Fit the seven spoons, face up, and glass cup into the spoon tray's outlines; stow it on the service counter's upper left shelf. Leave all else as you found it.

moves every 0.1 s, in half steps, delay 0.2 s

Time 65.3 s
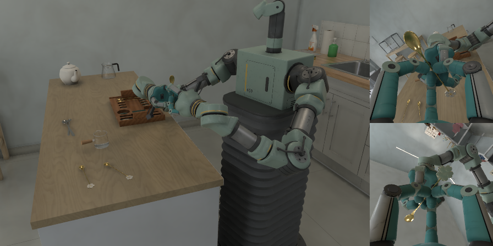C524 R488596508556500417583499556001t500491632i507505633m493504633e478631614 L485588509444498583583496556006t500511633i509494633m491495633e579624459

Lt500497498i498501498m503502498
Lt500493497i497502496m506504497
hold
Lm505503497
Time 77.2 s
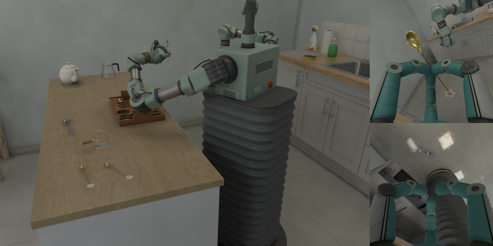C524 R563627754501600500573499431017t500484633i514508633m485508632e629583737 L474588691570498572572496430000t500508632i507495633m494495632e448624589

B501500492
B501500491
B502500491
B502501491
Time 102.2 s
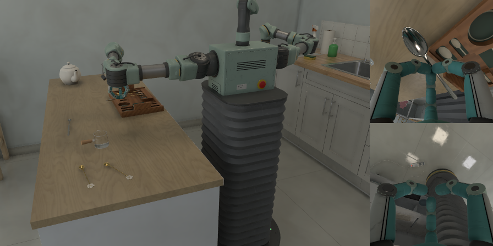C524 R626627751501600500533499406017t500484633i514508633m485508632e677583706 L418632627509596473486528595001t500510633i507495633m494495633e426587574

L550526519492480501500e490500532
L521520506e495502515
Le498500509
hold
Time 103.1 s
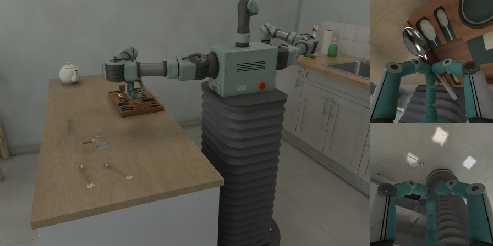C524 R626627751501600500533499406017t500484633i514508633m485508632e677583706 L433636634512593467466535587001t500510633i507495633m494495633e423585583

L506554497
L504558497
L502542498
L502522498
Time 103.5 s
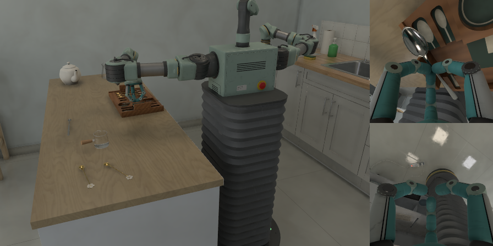C524 R626627751501600500533499406017t500484633i514508633m485508632e677583706 L433641634512593466466536587001t500510633i507495633m494495633e423586583

L502506498
hold
hold
hold
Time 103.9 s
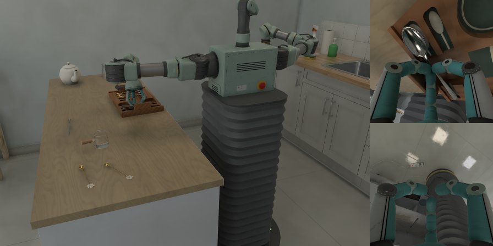C524 R626627751501600499533499406017t500484633i514508633m485508632e677583706 L433647634512593466466536587001t500510633i507495633m494495633e423587583

hold
L500498498
L497498496
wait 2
L502498498500502500500
hold
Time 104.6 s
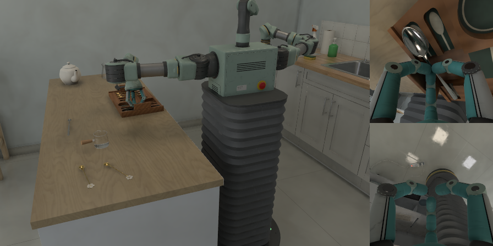C524 R626627751501600499533499406017t500484633i514508633m485508632e677583706 L433647634512593467466536587001t500510633i507495633m494495633e423587583

hold
hold
L500496500
L500498500498500500500
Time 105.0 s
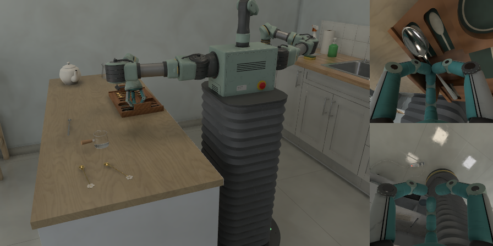C524 R626627751501600500533499406017t500484633i514508633m485508632e677583706 L433647633512593466467536587001t500510633i507495633m494495633e423587583

L500500500
L502504500
L502508498
L502508498
L502508498
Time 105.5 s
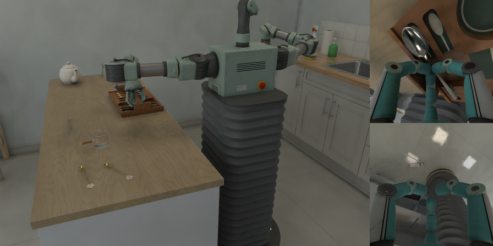C524 R626627751501600500533499406017t500484633i514508633m485508632e677583706 L433648634512593466467536587001t500510633i507495633m494495633e423587584

hold
hold
hold
hold
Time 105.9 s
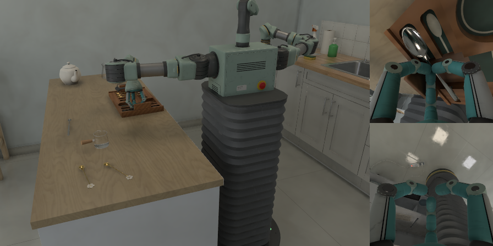C524 R626627751501600500533499406017t500484633i514508633m485508632e677583706 L433649634512593466467536587001t500510633i507495633m494495633e423587584

Lt500498498i498502497m502503497
Lt500502499i502500499m497500499
Lt500504500i505498500m494498500
Lt500504500m493497500
hold
Lm498499500
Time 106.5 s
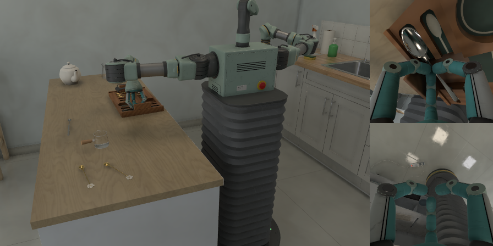C524 R626627751501600499533499406017t500484633i514508633m485508632e677583706 L433649634512593466467536587005t500511632i509495632m492495632e423587584

hold
hold
L502496498
L502494498
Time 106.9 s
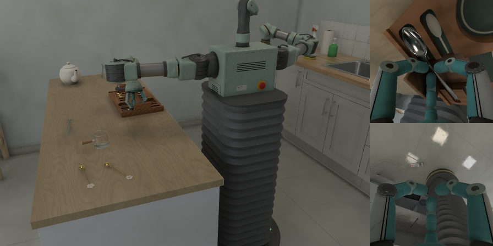C524 R626627751501600500533499406017t500484633i514508633m485508632e677583706 L433649634512593466467536587012t500514632i512493633m488493632e423587584

L500490500
L500482500
L498470502
L499454504t500504500i504498500m496498500
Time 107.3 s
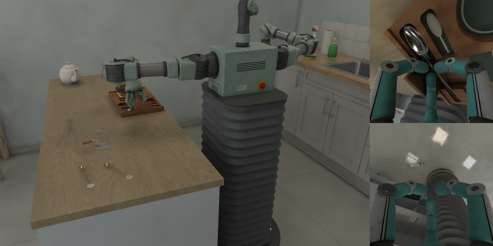C524 R626627751501600500533499406017t500484633i514508633m485508632e677583706 L433649634512593465467536587012t500514632i512493633m488493632e423587584

L496430503500498500500
L487412494500492502500
L454422474504474511500
L417448448506452519500
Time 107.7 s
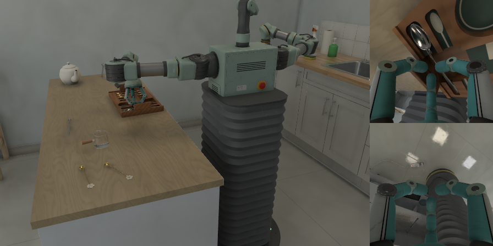C524 R626627751501600500533499406017t500484633i514508633m485508632e677583706 L432643634512593466467536587018t500517632i514492633m485491632e423586584

L387476430509436525500
L371490418509426527500
L364496414509422529500
L361496412511420526500
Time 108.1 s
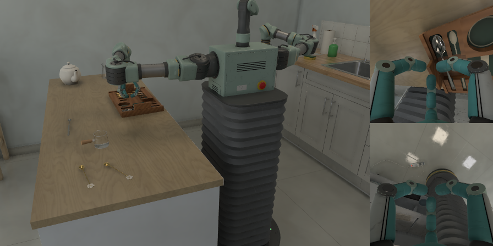C524 R626627751501600499533499406017t500484633i514508633m485508632e677583706 L422633629511595471447530579021t500518632i516491633m484491633e425587577

L362496414511420526500
L362496414513420524500
L362496414512420522500
L362496414514418520500
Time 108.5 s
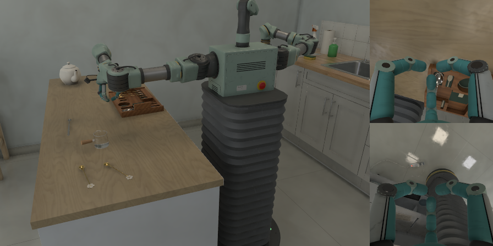C524 R626627751501600500533499406017t500484633i514508633m485508632e677583706 L399633616508598482414516549021t500518632i516491633m484491633e428590567

L362498416515420517500
L369502421515422515500
L390512433512434512500
L415526447510448508500
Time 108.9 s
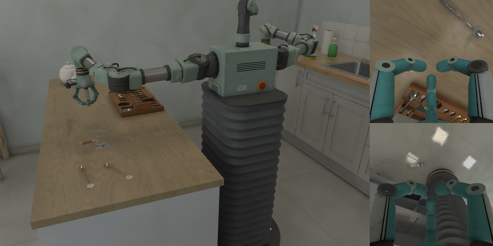C524 R626627751501600500533499406017t500484633i514508633m485508632e677583706 L376633603504600492400505507021t500518632i516491633m484491633e429591566

L445544468505468507500
L470558481503482506500
L488568492
L497572496
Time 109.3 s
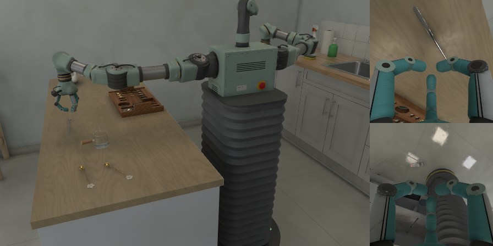C524 R626627751501600500533499406017t500484633i514508633m485508632e677583706 L360637594501600499403501475021t500518632i516491633m484491633e426588573

L500564498
L502550500
L502528500
hold
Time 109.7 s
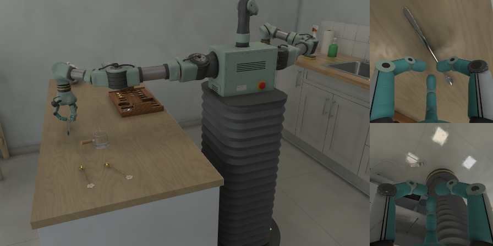C524 R626627751501600500533499406017t500484633i514508633m485508632e677583706 L359648593500600499404500472021t500518632i516491633m484491633e426590573

Le500486500
hold
hold
hold
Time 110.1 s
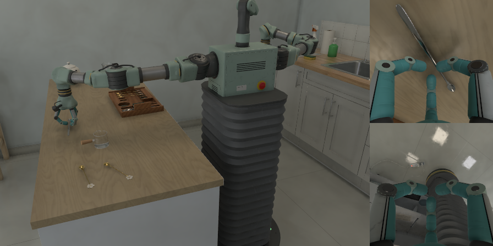C524 R626627751501600500533499406017t500484633i514508633m485508632e677583706 L358652593500600500404500472021t500518632i516491633m484491633e426590573

hold
hold
hold
L500498500
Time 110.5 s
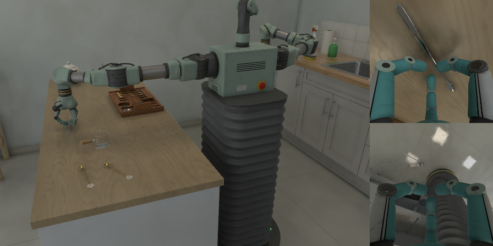C524 R626627751501600500533499406017t500484633i514508633m485508632e677583706 L358652593500600500404500472021t500518632i516491633m484491633e426589573

L498500500
L496504501
L496508501
L496512501
hold
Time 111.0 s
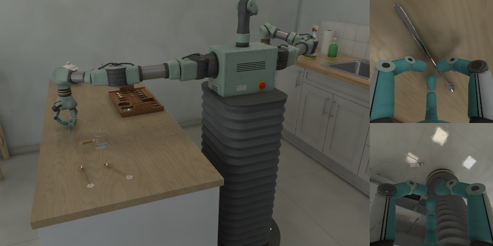C524 R626627751501600500533499406017t500484633i514508633m485508632e677583706 L358653593500600500404500472021t500518632i516491633m484491633e426588574

L502506500
hold
hold
hold
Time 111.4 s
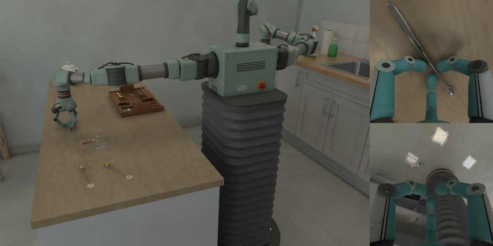C524 R626627751501600500533499406017t500484633i514508633m485508632e677583706 L357655593500600500404500472021t500518632i516491633m484491633e425589576

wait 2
L502498500
hold
Lt500495501i495503500m504502500
L502496498
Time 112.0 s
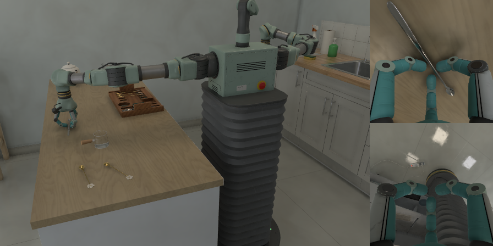C524 R626627751501600500533499406017t500484633i514508633m485508632e677583706 L357655594500600500404500472021t500518632i516491633m484491633e425589575

Lt500495500m504502500
Lt500495500i495503500m504503500
Lt500495500i495503500m504503500
Lt500501500i495503500m504503500
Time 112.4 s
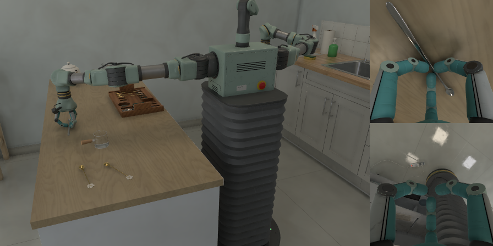C524 R626627751501600500533499406017t500484633i514508633m485508632e677583706 L357655593500600500404500472011t500513633i511494633m488493633e425589576

Li495504499m505503500
Lt500501499i495504499m505503500
Lm505503499
Lt500497498i497502497m502501497
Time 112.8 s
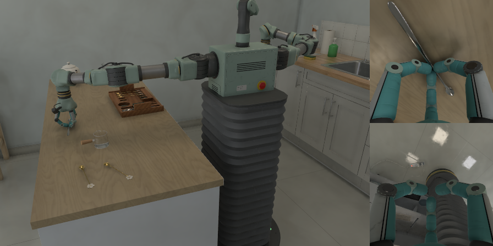C524 R626627751501600500533499406017t500484633i514508633m485508632e677583706 L357655593500600500404500472004t500513633i506496634m492496633e425589576

Lt500495497i495503495m504502495
hold
hold
hold
hold
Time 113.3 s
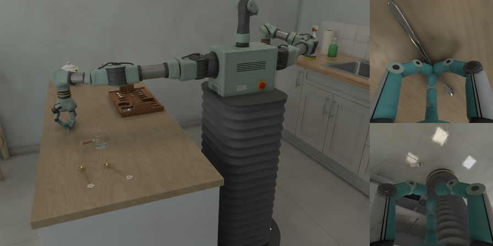C524 R626627751501600500533499406017t500484633i514508633m485508632e677583706 L357655593500600500404500472001t500511632i505497632m493496632e425589576

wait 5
Le498494509
Le498494509
Le498494509
L502496500e497496507
Le498496509
Le498494509
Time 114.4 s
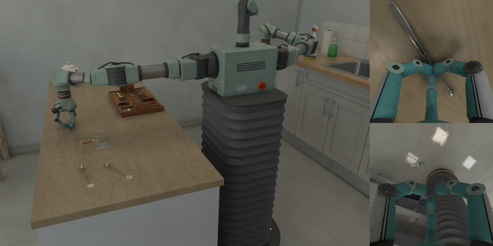C524 R626627751501600500533499406017t500484633i514508633m485508632e677583706 L357655593500600500404500472001t500511632i505497632m493496632e425588576

Le497498507
Le499500504
Le497498507
Le497498507
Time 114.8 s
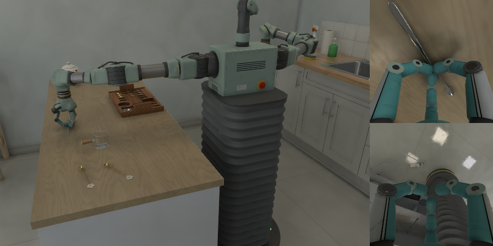C524 R626627751501600500533499406017t500484633i514508633m485508632e677583706 L357655594500600500404500472001t500511632i505497632m493496632e425588576

Le497496507
Le499500504
Le497498507
Le497498507
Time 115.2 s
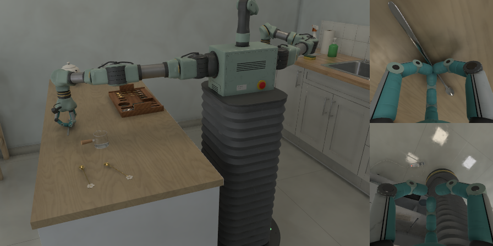C524 R626627751501600500533499406017t500484633i514508633m485508632e677583706 L357655593500600500404500472001t500511632i505497632m493496632e425588576

Le499498506
Le499498506
Le497496507
L504492499e500498502
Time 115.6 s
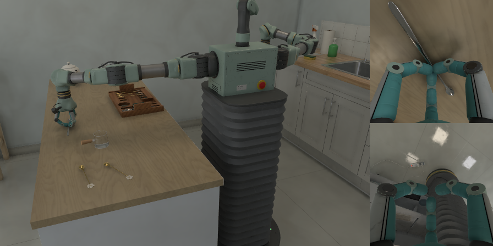C524 R626627751501600500533499406017t500484633i514508633m485508632e677583706 L357655593500600500404500472001t500511632i505497632m493496632e425587576

L504488499e500498500
L504480497
L504452497
L504412497
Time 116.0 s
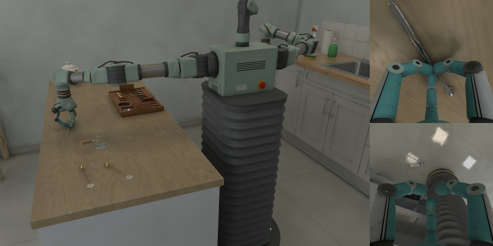C524 R626627751501600500533499406017t500484633i514508633m485508632e677583706 L357655594500600500404500472001t500511632i505497632m493496632e425587576

L514386508500494500500
L532382520500482500500
L560408540498464500500e525370473
L588442557496446499500e538346464
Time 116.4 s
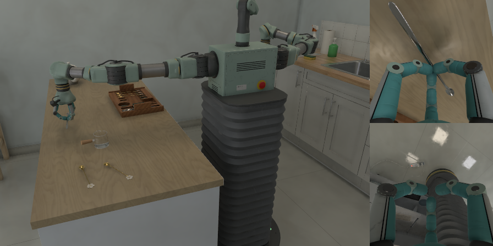C524 R626627751501600500533499406017t500484633i514508633m485508632e677583706 L357644594500600500404500471001t500511632i505497632m493496632e425585574

L616468578494428499500
L647468613494408499500
L680466647494392501500
L706474665492382500500
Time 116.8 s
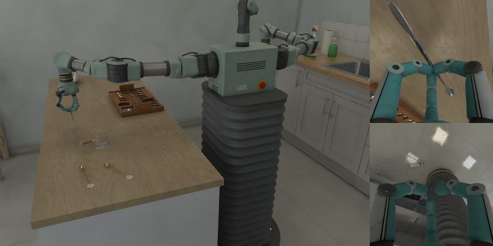C524 R626627751501600500533499406017t500484633i514508633m485508632e677583706 L363636594500600499409499459001t500511632i505497632m493496632e428580568

L715486661493380497500
L707496640494384499500e504466511
L689500619494390501500e491506516
L666500603494400503500
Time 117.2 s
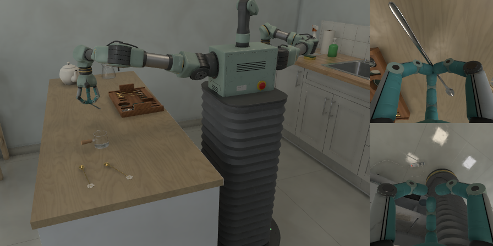C524 R626627751501600500533499406017t500484633i514508633m485508632e677583706 L384632612499600496437496422001t500511632i505497632m493496632e433563564

L645498591494410503500
L635498589494414503500
L625504582495420505500
L609512571495430505500
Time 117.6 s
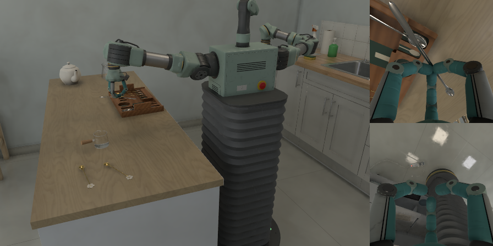C524 R626627751501600500533499406017t500484633i514508633m485508632e677583706 L413632631501600492490492401001t500511632i505497632m493496632e431565568

L583524554497446505500e466648578
L555538534500464502500e484614554
L532550516502480500500
L515560503
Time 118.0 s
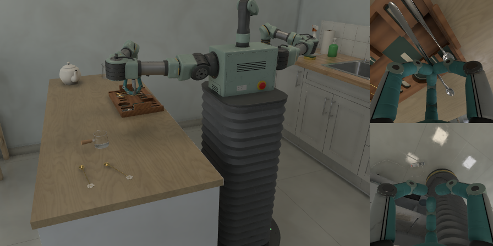C524 R626627751501600499533499406017t500484633i514508633m485508632e677583706 L431634643501599489529489405001t500511632i505497632m493496632e424585580

L508560499
L502550498e502528502
L502536498500500500500
hold
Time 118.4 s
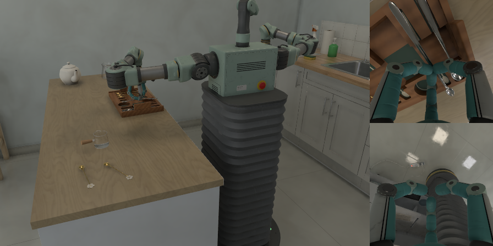C524 R626627751501600500533499406017t500484633i514508633m485508632e677583706 L435643646502599490538490408001t500511632i505497632m493496632e423592582

hold
hold
hold
hold
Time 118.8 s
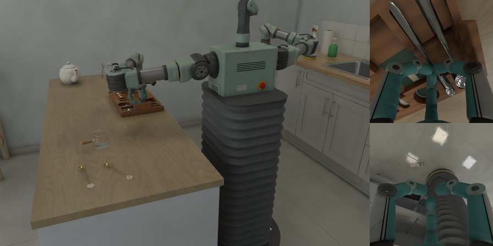C524 R626627751501600499533499406017t500484633i514508633m485508632e677583706 L435648646503599489538489408001t500511632i505497632m493496632e424596582

hold
L501498494
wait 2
L501498494
hold
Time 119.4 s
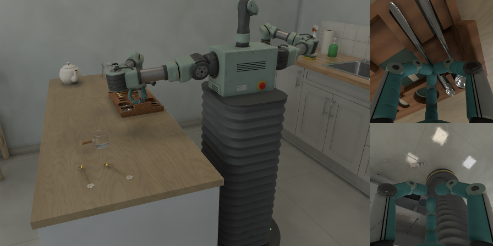C524 R626627751501600500533499406017t500484633i514508633m485508632e677583706 L435648646502599490538489408001t500511632i505497632m493496632e424595582

hold
hold
L499498496
L497500494
L495500495502498498500
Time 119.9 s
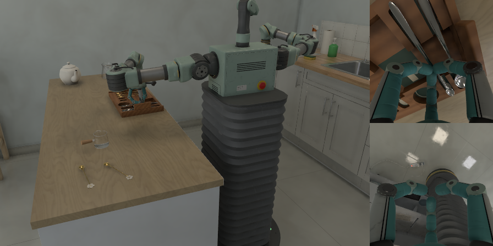C524 R626627751501600500533499406017t500484633i514508633m485508632e677583706 L435648646502599490538489408001t500511632i505497632m493496632e424595582

L495502495e501506496
L495504495502498498500e502514500
L495506495502498498500e502518502
L497510496e502522502
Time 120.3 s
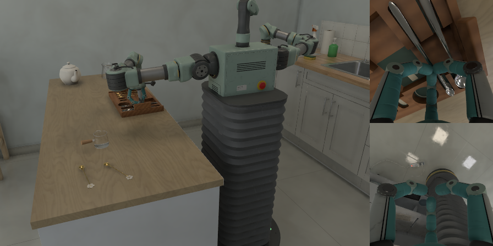C524 R626627751501600499533499406017t500484633i514508633m485508632e677583706 L434648646503599490538490408001t500511632i505497632m493496632e424594582

L497510496e502522502
L501510496e502520502
L501508494
hold
